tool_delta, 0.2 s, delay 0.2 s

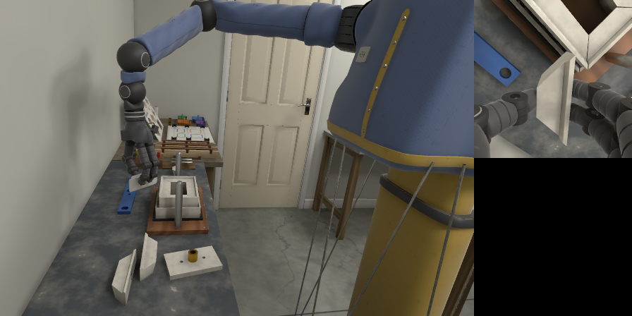R -273 396 892, 10 99 -9, 79 -13 -60, 28, tips 0 -26 176, 15 24 178, -15 25 177. Camera 551, 3 33 94, 100 -9 0

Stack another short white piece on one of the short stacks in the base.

R568550496499493559485t500525490i500478492m500480493
